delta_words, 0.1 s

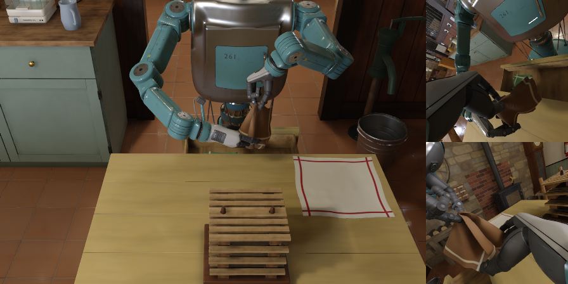R 112 848 1100, 68 42 61, 67 0 -75, 50, tips 15 2 124, 15 92 126, 6 43 74. L 144 757 1131, 0 97 -25, 76 -16 -62, 0, tips 16 -40 122, 16 -55 124, 6 -45 63. Base. Camera 1779, 0 62 78, 100 0 0

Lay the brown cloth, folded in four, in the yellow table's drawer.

R right 0 close 13t500510500i500492499m500501499 Lt501487495i502512495m500501500
